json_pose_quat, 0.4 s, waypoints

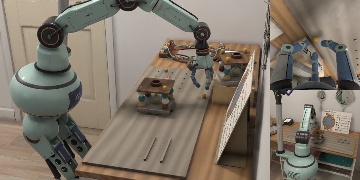R 638 132 859, 9 1 -100, -49 87 -4, 38, tips 0 -27 147, 24 14 147, -24 14 146. Base. Camera 832 -1617 1640, -26 87 -42, 96 27 -3
{"arm": {"position": [0.638, 0.132, 0.859], "rotation": [0.046, -0.253, 0.966, -0.007], "gripper": 0.038, "thumb": [0.000, -0.027, 0.147], "index": [0.024, 0.014, 0.147], "middle": [-0.024, 0.014, 0.146]}, "base": [0.000, 0.000, 0.000]}

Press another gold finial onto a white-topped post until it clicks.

{"arm": {"position": [0.639, 0.132, 0.851], "rotation": [0.051, -0.254, 0.966, -0.006], "gripper": 0.039, "middle": [-0.024, 0.014, 0.147]}}
